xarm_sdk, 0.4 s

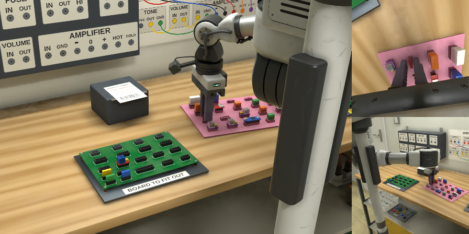R 637 -239 29, 0 0 -100, 91 -42 0, 15. Base. Camera -144 604 628, 64 -61 -47, -68 -73 2
arm.set_servo_cartesian([637.4, -238.5, 28.8, -179.8, 0.1, 65.2])
arm.set_gripper_position(114)
base.move(0.0, 0.0, 0.0)

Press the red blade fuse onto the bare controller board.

arm.set_servo_cartesian([637.3, -238.8, 27.4, -179.8, 0.1, 65.2])
arm.set_gripper_position(0)
base.move(-0.1, 0.0, 0.0)
